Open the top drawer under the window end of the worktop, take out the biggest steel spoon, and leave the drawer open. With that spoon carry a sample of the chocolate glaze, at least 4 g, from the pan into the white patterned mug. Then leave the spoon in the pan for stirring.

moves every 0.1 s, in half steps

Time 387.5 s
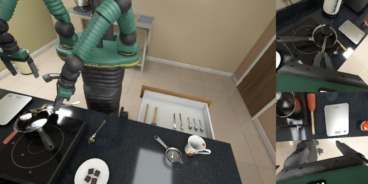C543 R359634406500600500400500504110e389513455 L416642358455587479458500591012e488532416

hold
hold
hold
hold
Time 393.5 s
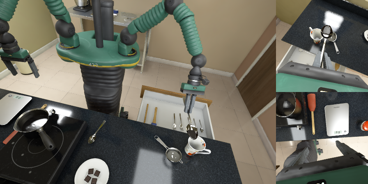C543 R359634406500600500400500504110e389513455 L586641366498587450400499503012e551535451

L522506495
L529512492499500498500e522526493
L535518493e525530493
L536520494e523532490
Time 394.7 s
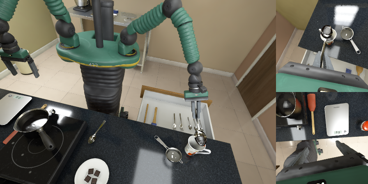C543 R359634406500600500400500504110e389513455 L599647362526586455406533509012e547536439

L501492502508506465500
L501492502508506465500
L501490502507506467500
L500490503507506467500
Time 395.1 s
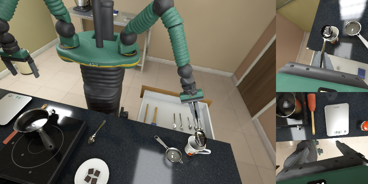C543 R359634406500600500400500504110e389513455 L600646362544579458418555516012e534533428

L498490501505506465500
L498490501505508465500
L498490501507508464500e426524436
L498490501507508464500e426530439
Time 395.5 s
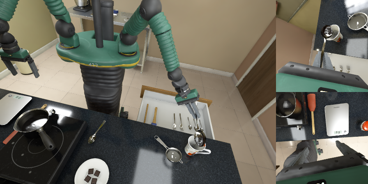C543 R359634406500600500400500504110e389513455 L600645362560567457435573523012e520535416

L497490502505510465500e432536444
L497492502505512465500e440540451
L497490502504512463500e448546454
L497490502504510463500
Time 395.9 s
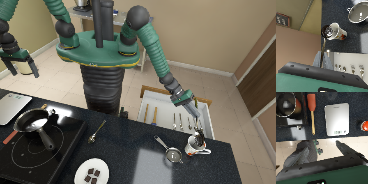C543 R359634406500600500400500504110e389513455 L599643361572552454458586530012e507543406

L497490502504510463500
L494492502505512465500
L494492502505512465500
L497490502504512463500
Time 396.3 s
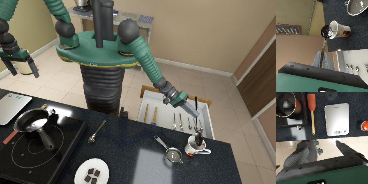C543 R359634406500600500400500504110e389513455 L598642361579534449484592537012e499554398

L496490501503512465500
L493490501504512466500e470568475
L494492502503510469500e474566480
L494494502503508475500e482552487
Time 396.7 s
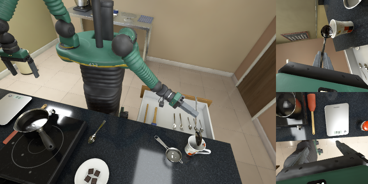C543 R359634406500600500400500504110e389513455 L597641361581517443509591540012e493568393

L496494501500506484500
L500496503499502493500
hold
L500498503500500500500
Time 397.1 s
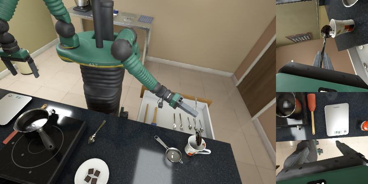C543 R359634406500600500400500504110e389513455 L597641361580512442515591540012e492573392

hold
hold
hold
hold
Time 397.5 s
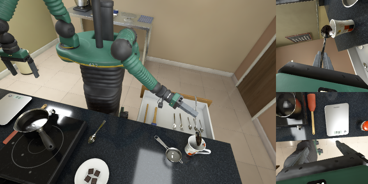C543 R359634406500600500400500504110e389513455 L597641361580513442515591540012e492573392

hold
hold
hold
hold
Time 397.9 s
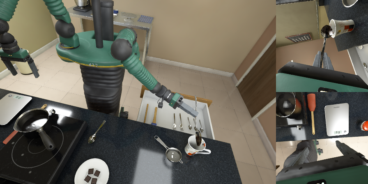C543 R359634406500600500400500504110e389513455 L597641361580513442514591540012e492573392

hold
hold
L502496503
hold
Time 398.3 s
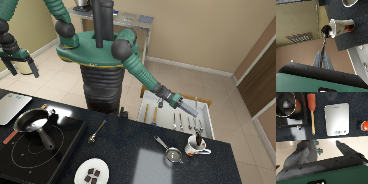C543 R359634406500600500400500504110e389513455 L597641361580513442514591540012e492573392

hold
hold
hold
L500498503499498506500
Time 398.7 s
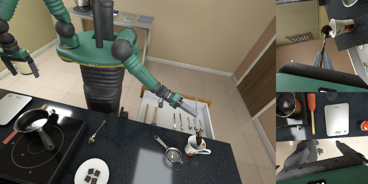C543 R359634406500600500400500504110e389513455 L597641361580513442514591540012e492573392

L500498503499496511500
L502500503498494520500
L504502505496490527500
L505502503493488533500
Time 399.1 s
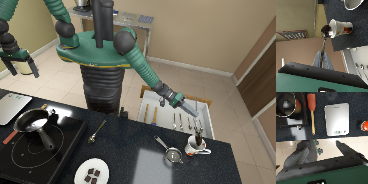C543 R359634406500600500400500504110e389513455 L598642361580525446497592538012e495565394

L505502503495488535500
L502500503495488535500
L502502503495488535500e528440529
L502502503493488536500
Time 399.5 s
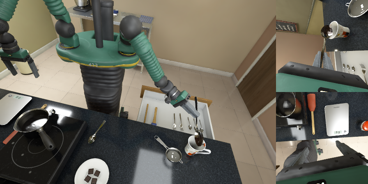C543 R359634406500600500400500504110e389513455 L599643362576544452470589534012e501551400

L502502503495488535500
L501502504496488537500
L501502504496488537500
L500502503493488536500
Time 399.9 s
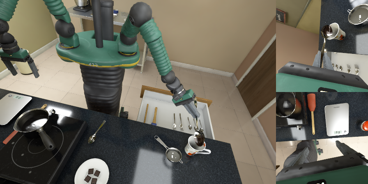C543 R359634406500600500400500504110e389513455 L599644362566561457445579527012e510540408

L500502503493490536500
L500502503493490536500
L500502503493492536500
L500502503493492536500
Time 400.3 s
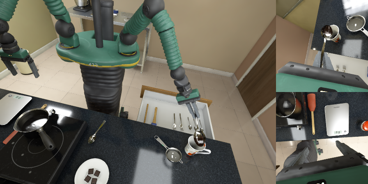C543 R359634406500600500400500504110e389513455 L599646362551575459424562519012e523534419

L500502503493492536500
L498504504492494535500
L497504502490494536500
L497504502491494537500
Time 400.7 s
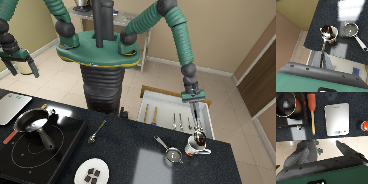C543 R359634406500600500400500504110e389513455 L599647362533584458410541512012e539533432

L496506501491494537500
L496506501490494536500
L493506501490494536500
L493504501490494536500e556544545
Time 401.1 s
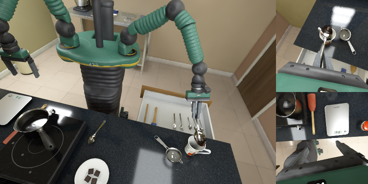C543 R359634406500600500400500504110e389513455 L599649362512588454402516506012e552540443

L493502501491494533500
L494500502492496525500
L494500502495498517500
hold
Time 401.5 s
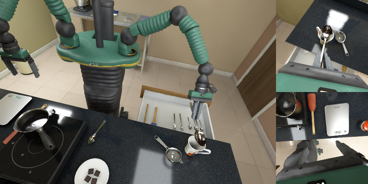C543 R359634406500600500400500504110e389513455 L598650362498587451400500503012e560547448

hold
hold
hold
hold
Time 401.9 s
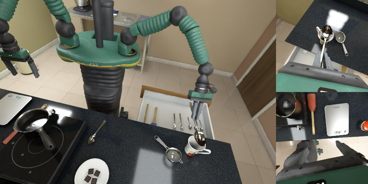C543 R359634406500600500400500504110e389513455 L598650362499587451400500503012e560547448

hold
L497496502
hold
hold
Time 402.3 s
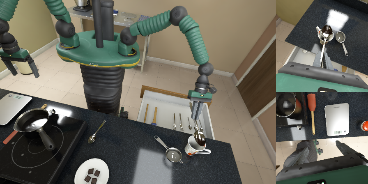C543 R359634406500600500400500504110e389513455 L598650362499587451400500503012e560547448

hold
hold
hold
hold
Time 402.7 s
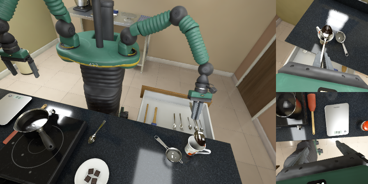C543 R359634406500600500400500504110e389513455 L598650362499587451400500503012e560547448

hold
L497496502
hold
hold
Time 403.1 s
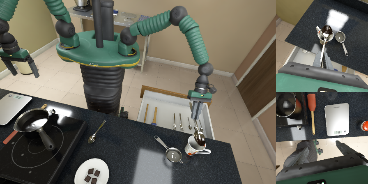C543 R359634406500600500400500504110e389513455 L598650362499587451400500503012e560547448

hold
hold
hold
hold
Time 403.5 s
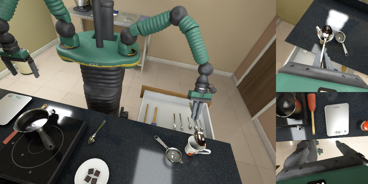C543 R359634406500600500400500504110e389513455 L598650362499587451400500503012e560547448

hold
hold
hold
hold
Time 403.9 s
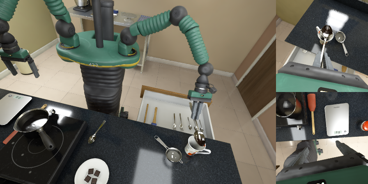C543 R359634406500600500400500504110e389513455 L598650362499587451400500503012e560547448

hold
hold
hold
hold
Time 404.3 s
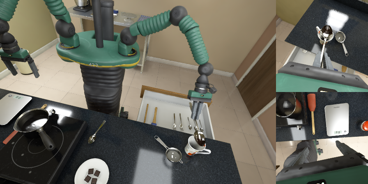C543 R359634406500600500400500504110e389513455 L598650362499587451400500503012e560547448

hold
L494492502
L491490502
L484484500
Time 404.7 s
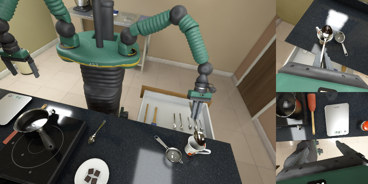C543 R359634406500600500400500504110e389513455 L597649362499587451400500503012e559546449

L478478497498504501500
L467468493498508501500
L463458491498508501500
L458456490500510500500
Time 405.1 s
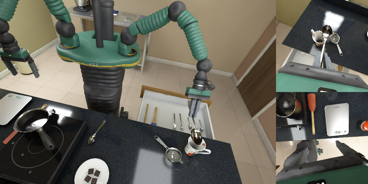C543 R359634406500600500400500504110e389513455 L591644361496587450400500507012e557542449

L461460490500510500500
L471468492497508500500
L481478495
hold
